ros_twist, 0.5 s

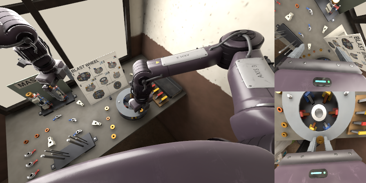R 381 -90 909, 0 0 -100, 43 -90 0, 26. L 511 257 1050, 0 0 -100, 94 -34 0, 110. Base. Camera 126 -14 1479, 55 -12 -83, -21 -98 0

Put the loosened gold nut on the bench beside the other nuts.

right_twist: {linear: {x: 0.001, y: 0.002, z: 0.002}, angular: {x: 0.00, y: 0.00, z: 2.08}}
right_gripper: {position: 0.000}
left_twist: {linear: {x: 0.000, y: 0.000, z: 0.000}, angular: {x: 0.00, y: 0.00, z: 0.00}}
left_gripper: {position: 0.110}
cmd_vel: {linear: {x: 0.000, y: 0.000}, angular: {z: 0.000}}
